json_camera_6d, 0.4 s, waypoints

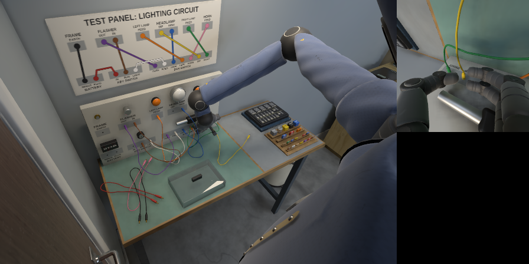R 51 -43 1269, 9 8 99, -86 51 3, 15, tips 0 -20 158, 15 18 160, -15 18 160. Base. Camera 912, 3 -74 -68
{"arm": {"position": [0.051, -0.043, 1.269], "rotation": [0.501, 0.858, -0.113, -0.861, 0.507, 0.033], "gripper": 0.015, "thumb": [0.000, -0.020, 0.158], "index": [0.015, 0.018, 0.160], "middle": [-0.015, 0.018, 0.160]}, "base": [0.000, 0.000, 0.000]}

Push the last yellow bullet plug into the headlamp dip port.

{"arm": {"position": [0.112, -0.037, 1.234], "rotation": [0.500, 0.813, -0.298, -0.846, 0.533, 0.032], "gripper": 0.015, "thumb": [0.000, -0.020, 0.159], "index": [0.015, 0.018, 0.160], "middle": [-0.015, 0.018, 0.160]}, "base": [0.000, 0.000, -0.001]}
